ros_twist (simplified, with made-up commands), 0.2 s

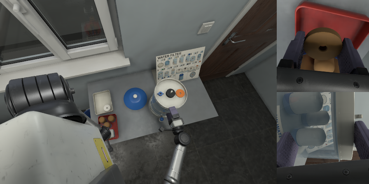R 447 82 1056, 27 95 -17, 5 17 98, 94. L 13 176 871, 0 0 -100, -95 31 0, 56. Base. Head 60 69. Camera 188 49 1819, 18 31 -93, 87 -50 0

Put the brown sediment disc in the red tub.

right_twist: {linear: {x: 0.000, y: 0.000, z: 0.000}, angular: {x: 0.00, y: 0.00, z: 0.00}}
right_gripper: {position: 0.094}
left_twist: {linear: {x: 0.000, y: 0.002, z: -0.164}, angular: {x: 0.00, y: 0.00, z: 0.00}}
left_gripper: {position: 0.053}
cmd_vel: {linear: {x: 0.000, y: 0.000}, angular: {z: 0.00}}
head: {pan: 0.00, tilt: 0.00}
